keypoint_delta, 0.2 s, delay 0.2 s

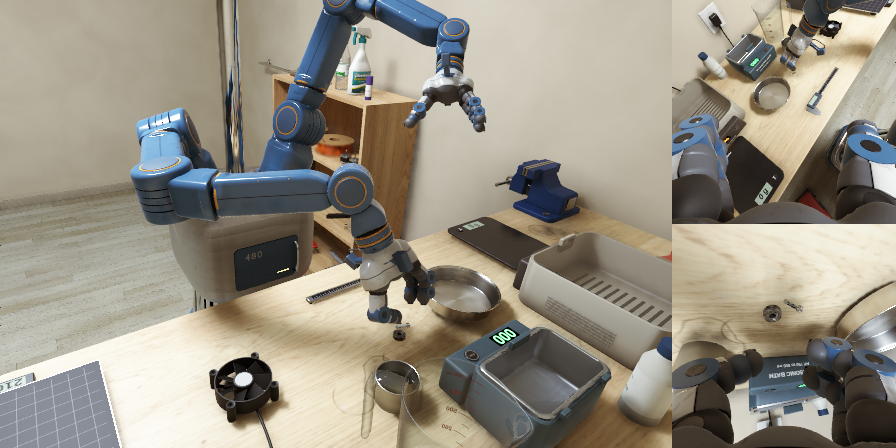R 142 428 550, 48 85 -20, 68 -21 70, 36, tips 0 -30 108, 15 29 109, -15 29 109. L 243 192 884, -13 67 -73, -95 14 29, 115, tips 0 72 116, 15 -71 117, -15 -71 117. Camera 495, 3 46 89, 100 -6 0

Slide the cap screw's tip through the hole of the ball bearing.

R526493478454520522453529537t500500500i500500500m500499500 L500500500
